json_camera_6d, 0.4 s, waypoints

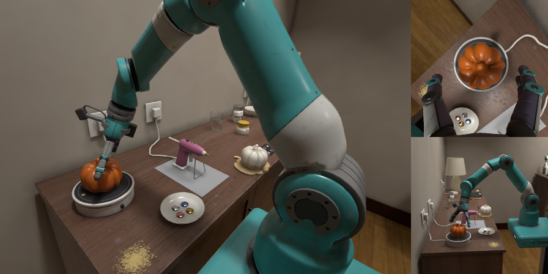R -254 59 514, -42 86 29, -20 -41 89, 106, tips 0 -70 119, 10 68 120, -10 68 120. Camera 400, 7 -91 -40
{"arm": {"position": [-0.254, 0.059, 0.514], "rotation": [-0.884, -0.315, -0.345, -0.203, -0.406, 0.891], "gripper": 0.106, "thumb": [0.000, -0.070, 0.119], "index": [0.010, 0.068, 0.120], "middle": [-0.010, 0.068, 0.120]}}

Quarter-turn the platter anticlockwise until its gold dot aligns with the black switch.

{"arm": {"position": [-0.248, 0.058, 0.433], "rotation": [-0.953, -0.211, -0.216, -0.133, -0.349, 0.928], "gripper": 0.106, "thumb": [0.000, -0.070, 0.119], "index": [0.010, 0.069, 0.119], "middle": [-0.010, 0.068, 0.120]}}
